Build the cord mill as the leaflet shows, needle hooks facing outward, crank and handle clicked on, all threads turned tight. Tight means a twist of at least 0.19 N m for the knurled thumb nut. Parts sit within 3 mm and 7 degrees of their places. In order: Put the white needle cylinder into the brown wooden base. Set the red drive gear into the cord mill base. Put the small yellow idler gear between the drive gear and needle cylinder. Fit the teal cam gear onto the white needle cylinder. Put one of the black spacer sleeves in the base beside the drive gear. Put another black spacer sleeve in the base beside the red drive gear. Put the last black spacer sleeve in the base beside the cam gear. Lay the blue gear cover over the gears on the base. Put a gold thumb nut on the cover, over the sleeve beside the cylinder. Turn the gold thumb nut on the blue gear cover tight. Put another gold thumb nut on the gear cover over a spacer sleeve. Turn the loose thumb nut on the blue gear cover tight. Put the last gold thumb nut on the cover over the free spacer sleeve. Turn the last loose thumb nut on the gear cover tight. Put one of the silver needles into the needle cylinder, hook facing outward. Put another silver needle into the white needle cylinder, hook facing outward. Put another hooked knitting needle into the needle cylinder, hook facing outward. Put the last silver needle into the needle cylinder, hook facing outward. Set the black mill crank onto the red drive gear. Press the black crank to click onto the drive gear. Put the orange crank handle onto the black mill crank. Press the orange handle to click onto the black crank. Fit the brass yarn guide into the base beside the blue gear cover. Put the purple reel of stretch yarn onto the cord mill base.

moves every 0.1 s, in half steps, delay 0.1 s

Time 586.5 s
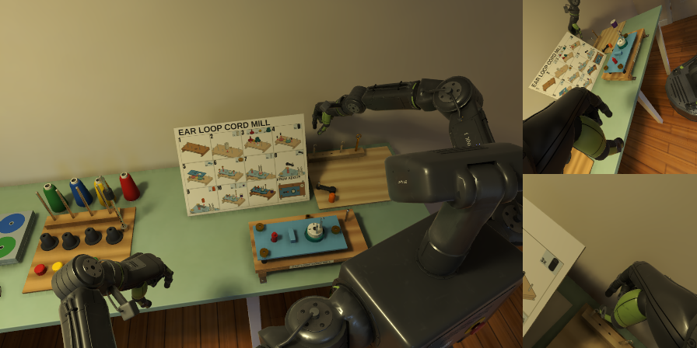C545 R543711513478597500463492593007t515531624i516562626m506543574r490540566l478539560e614632442 L436692351501600500440500420025t515481625i515426625m507456574r490460566l479461560e452653269

R498574512500512500500e482558512
R500548502e495540507
hold
R502500498500500500500
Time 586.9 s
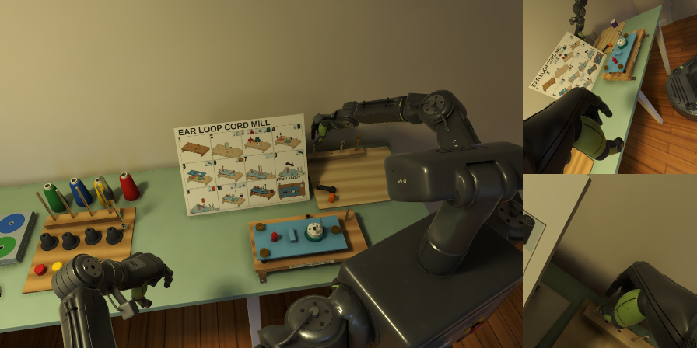C545 R543724516478598501471493595007t515531624i516562626m506543574r490540566l478539560e609643444 L435692351501600500440500420025t515481625i515426625m507456574r490460566l479461560e452653269

hold
hold
R502500498
hold
